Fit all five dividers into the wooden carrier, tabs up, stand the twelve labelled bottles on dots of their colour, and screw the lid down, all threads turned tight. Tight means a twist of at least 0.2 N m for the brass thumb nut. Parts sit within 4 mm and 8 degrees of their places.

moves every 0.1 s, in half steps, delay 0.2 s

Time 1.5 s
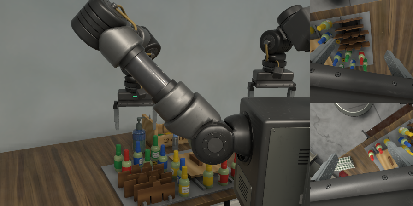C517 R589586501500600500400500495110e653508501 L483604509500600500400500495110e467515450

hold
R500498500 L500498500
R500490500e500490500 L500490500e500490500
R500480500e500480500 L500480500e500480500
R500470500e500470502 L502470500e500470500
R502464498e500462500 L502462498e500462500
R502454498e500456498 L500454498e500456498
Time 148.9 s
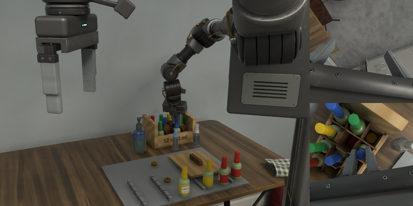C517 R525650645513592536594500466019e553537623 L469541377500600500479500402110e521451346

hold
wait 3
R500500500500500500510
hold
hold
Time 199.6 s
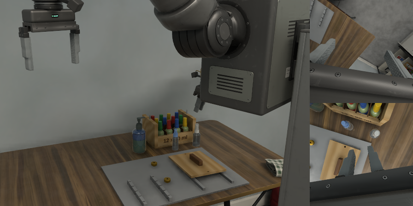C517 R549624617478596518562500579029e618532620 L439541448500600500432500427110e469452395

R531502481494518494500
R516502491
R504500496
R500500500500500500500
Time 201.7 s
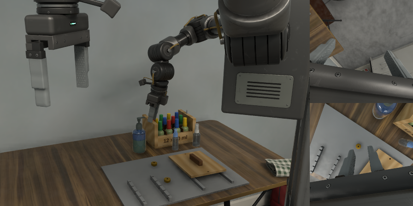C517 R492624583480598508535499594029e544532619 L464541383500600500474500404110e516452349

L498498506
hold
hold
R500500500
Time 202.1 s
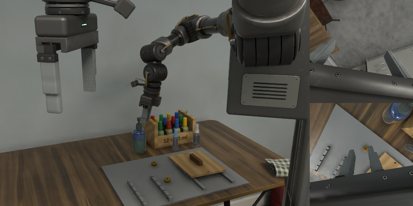C517 R487624579479598507530499595029e537532617 L468541377500600500478500402110e522452347

hold
hold
hold
hold
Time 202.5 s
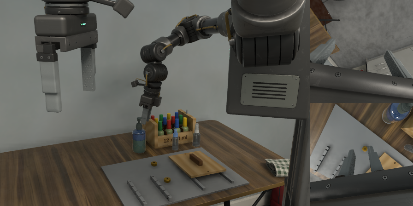C517 R487624579479598507530500595029e537532617 L468541378500600500478500402110e521452347

R516510499500508498507
R536520499498516494500
R556530498496524492500
R570536497496532490500
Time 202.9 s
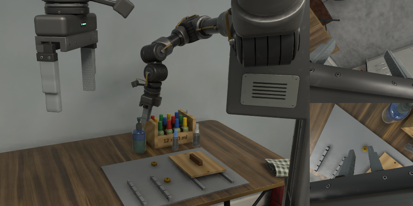C517 R488625579480598507532500595029e537533617 L468541378500600500478500402110e521452347

R580544495496536490500
R580544495494536490500
R578544495492536490500
R578544495492536490500
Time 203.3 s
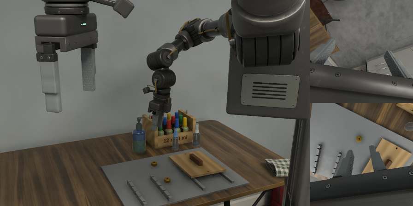C517 R502633578488599508551500586036e541537618 L468541378500600500478500402110e521452347

R578544493492536490500
R580542493492536490500e538518509
R578542493492536492500e542514510
R578544493490536492500e548516510
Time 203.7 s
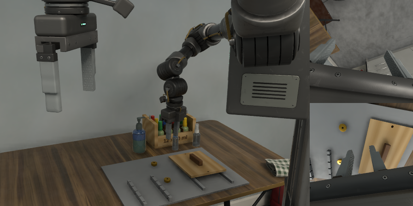C517 R518642577496600504572500570036e549542620 L468541378500600500478500402110e521452347

R576548493490534492500e552518510
R570550495490532494500e550518506
R554546496492524496500
R536538497494516498500
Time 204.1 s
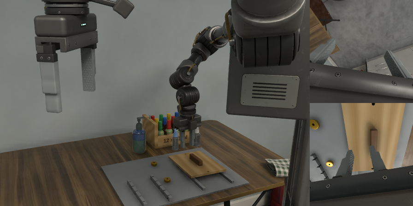C517 R534651576502600498587499549036e558546622 L468541378500600500478500402110e521452347

R516522497498508500500
hold
hold
hold
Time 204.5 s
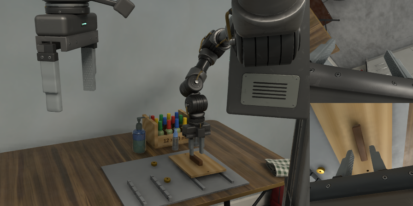C517 R542659575503600493593499538036e564549622 L468540378500600500478500402110e521451347

hold
R504520500498500500500
R504538498
R504542498
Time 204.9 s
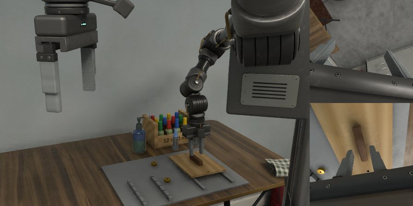C517 R542659575503600493593500537036e564549622 L468541378500600500478500402110e521451347

R500532498
R500520500
hold
R500500500
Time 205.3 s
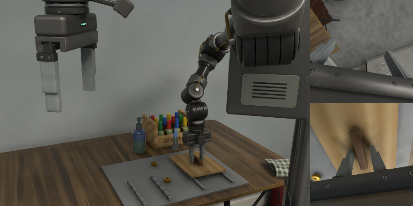C517 R543667575503600493593500537036e563554620 L468541378500600500478500402110e521451347

hold
hold
R500500500500500500464
hold
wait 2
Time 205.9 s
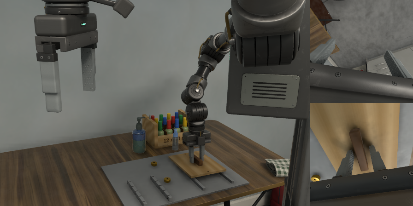C517 R543668575503600493593500537036e563554620 L468541378500600500478500402110e521451347

hold
hold
R500490500
R500472500
R498444500
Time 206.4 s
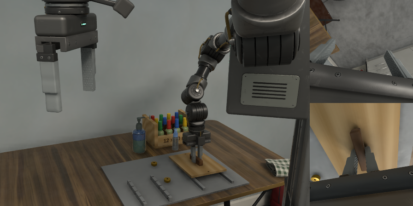C517 R543668575503600493593500537018e563554620 L468541378500600500478500402110e521451347

R500418500
R500398500
R500388502500502500500e519434521
R494388512500506500500
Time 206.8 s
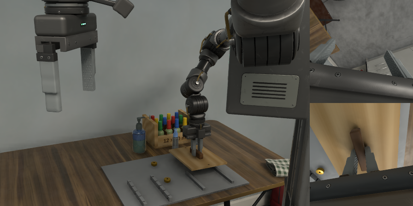C517 R543657575503600493593500537018e565548623 L468541378500600500478500402110e521451347

R489392524500514500500
R484408541502524498500
R480436555502532498500
R475464565502538500500
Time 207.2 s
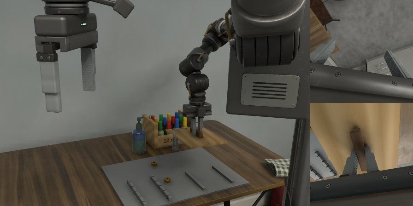C517 R542635577502600493594501533018e571535627 L468541378500600500478500402110e521451347

R473484571502540500500
R473494571502540500500
R473500571502540500500
R473500569504540502500
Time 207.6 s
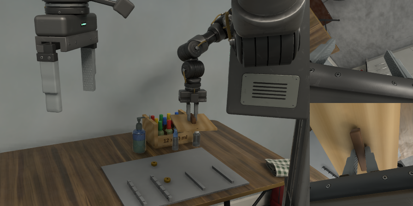C517 R537625590501600493600500508018e578528628 L468541378500600500478500402110e521451347

R475498569504538500500
R475498571504538500500
R473498571502540500500
R473500569502540500500
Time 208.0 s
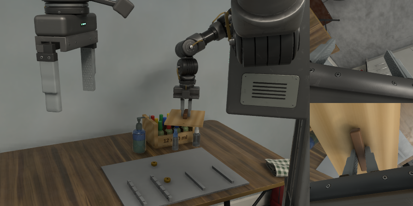C517 R531626604499600495598500480018e581527628 L468541378500600500478500402110e521451347

R475500569502538500500
R475498571504540500500
R475498569504540498500
R475498569502540498500
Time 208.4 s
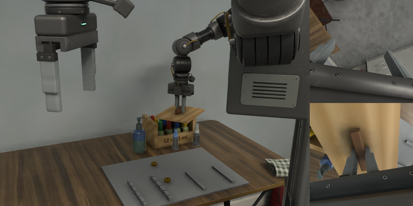C517 R526626619498600496588500453018e580527628 L468541378500600500478500402110e521451347

R475498569502538498500e468500499
R475498569502538500500
R473500569504538500500
R477506567504538498500
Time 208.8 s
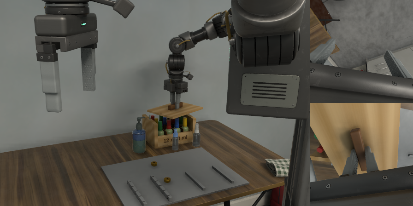C517 R521626634499600497571499430018e574528628 L468541378500600500478500402110e521452347

R478516563502536498500
R482526549502530498500
R489534530502518500500
R495530514502508500500
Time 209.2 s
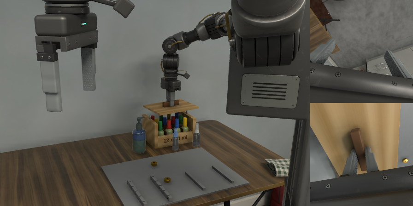C517 R515627648499600499550499413018e565530627 L468540378500600500478500402110e521452347

R500514504
hold
hold
hold
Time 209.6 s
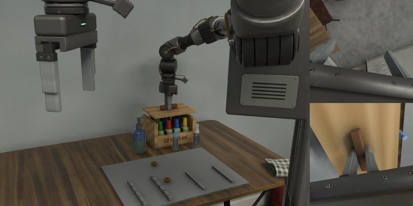C517 R514633652500600500542500409018e560534625 L468541378500600500478500402110e521452347

R498498500
hold
R500502500
R500504500
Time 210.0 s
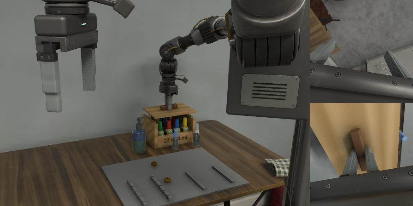C517 R514633652500600500542500409018e560533625 L468541378500600500478500402110e521452347

R498508498
R498510498
R500510500
R500512500
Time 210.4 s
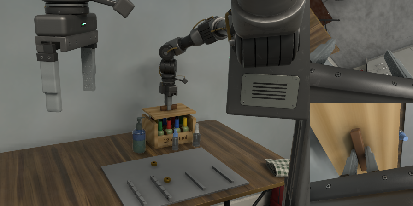C517 R514634652500600500542500409018e560534625 L468541378500600500478500402110e521452347

R500514500
R502514500
R502512502
R502498500500500500500
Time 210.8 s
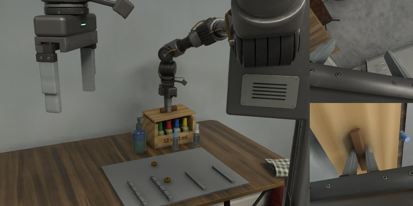C517 R513637652501600500542500409018e558536625 L468541377500600500478500402110e521452347

R502494502500500500500
hold
R502498502
hold
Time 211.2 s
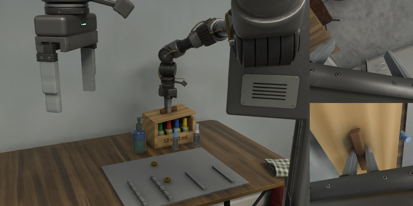C517 R513637652500600500542500409018e558536625 L468541378500600500478500402110e521452347

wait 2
R502498502
R502500502
R502502502
R502504502
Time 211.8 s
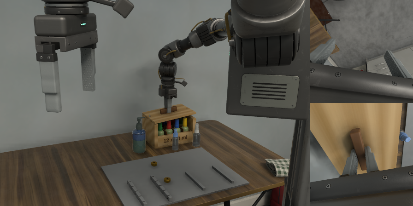C517 R513637652500600500542500409018e558536625 L468541378500600500478500402110e521452347

hold
R502502502500500500500
hold
hold
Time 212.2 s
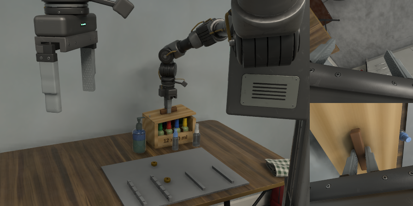C517 R513638652500600500542500409018e558536624 L468541378500600500478500402110e521452347

R502502502
hold
R502502502
R502502502
hold
R502504502
hold
R502504500
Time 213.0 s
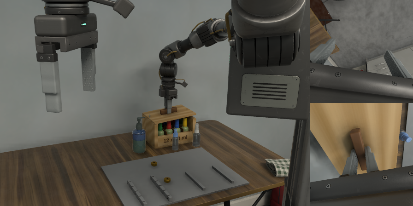C517 R513638652499600499542500409018e559536624 L468541378500600500478500402110e521452347

R502504500502502498500
R500506500
R500504500500502498500
hold
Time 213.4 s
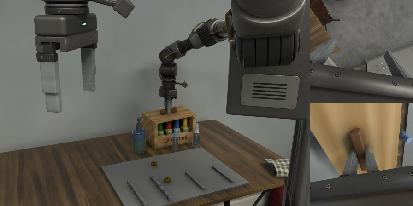C517 R513639652499600500541500409018e559537625 L468541378500600500478500402110e521452347

R500502500500502500500
R498504500
R498504500500500502500
R500504500
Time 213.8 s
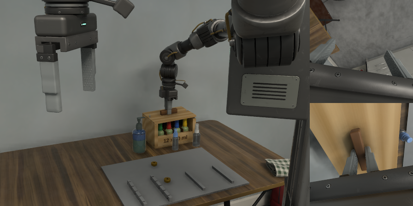C517 R514639652498600499540500409018e559537624 L468541378500600500478500402110e521452347

R500504500
R500502500500500500500
R500504500500500500500
R500504500500500502500
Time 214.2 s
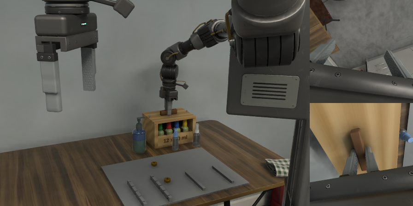C517 R513640652496600499541500409018e560537625 L468540378500600500478500402110e521452347

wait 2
R500504500498500500500
hold
R500504500500500498500
hold
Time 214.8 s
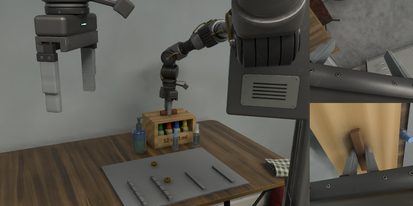C517 R513640652496600498541500409018e560538625 L468541378500600500478500402110e521452347

R500500502500500500500
hold
hold
hold
hold
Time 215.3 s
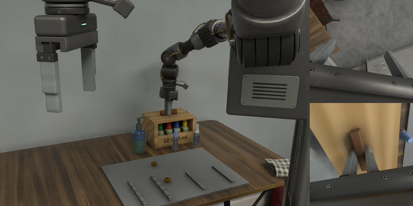C517 R513640652496600498541500409018e560537625 L468541378500600500478500402110e521452347

R500502500500500500520
hold
hold
hold
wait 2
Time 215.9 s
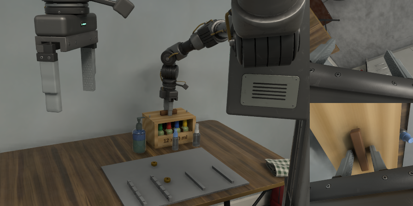C517 R513641652496600498541500409038e560538625 L468541378500600500478500402110e521452347

R500494500
R500474500
R500456496
R499448482500496500500
R498454460500488500500
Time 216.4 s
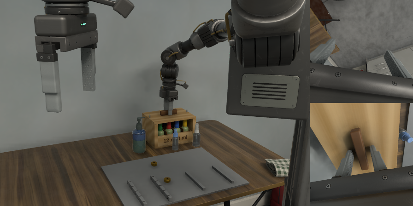C517 R513639652496600498541500409038e560537625 L468541378500600500478500402110e521452347

R497474428500478500500
R498500402500470498500
R496520390500466498500
R496532388500466498500
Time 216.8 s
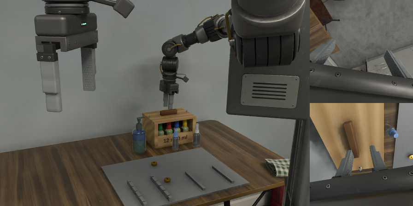C517 R513630646496600498546500411038e566531627 L468541378500600500478500402110e521452347

R496536388500466498500
R498536388500466498500e472516493
R496536388500464500500
R496534390500464500500
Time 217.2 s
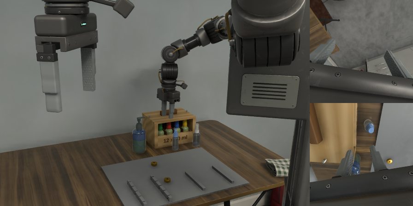C517 R512635621498600498568500427038e566534626 L468541378500600500478500402110e521452347

R496536390500466500500
R496536390500468500500
R496536388500466500500
R496534390500466498500e433540467
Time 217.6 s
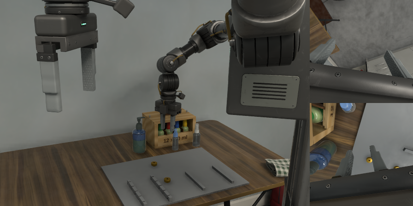C517 R512643598499600499584501446038e557540624 L468541378500600500478500402110e521452347

R496534390500466498500e428542459
R496534390500466500500e428544453
R498536388500466500500
R496536392502466500500
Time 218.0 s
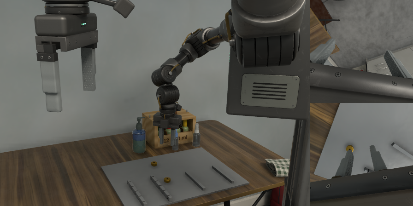C517 R511650575500600499595500468038e544548617 L468540378500600500478500402110e521452347

R496540396502468500500
R496542404500470500500
R497540428500478500500
R498532454500486500500
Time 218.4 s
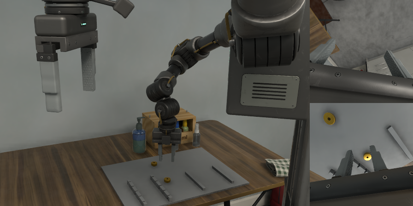C517 R510658553500600500600500492038e529559604 L468541378500600500478500402110e521452347

R501518480
R500506496
hold
hold
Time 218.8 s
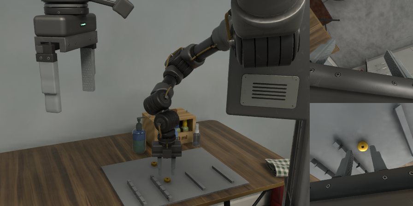C517 R510665542500600500600500503038e524566595 L468541378500600500478500402110e521452347

R502502500
R504518500500498500500
R506534502
R506536502
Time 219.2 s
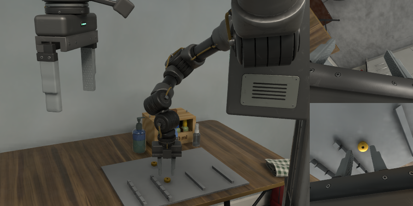C517 R510665542500600500600500503038e524566595 L468541378500600500478500402110e521452347

R502530502500500502500
R500518500
Re496498496
hold
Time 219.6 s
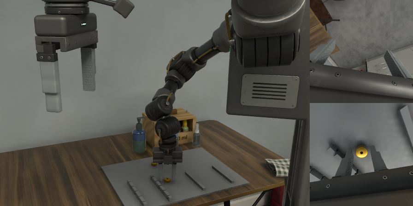C517 R510672542500600500600500504038e526570594 L468541378500600500478500402110e521452347

hold
hold
R500500500500500500482
hold
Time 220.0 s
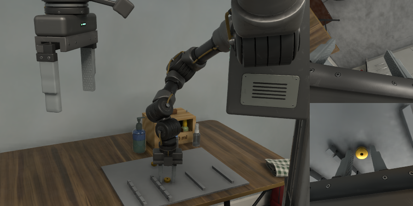C517 R510672542499600500600501504038e526570593 L468541378500600500478500402110e521452347

hold
hold
hold
hold
R502488500500500500492
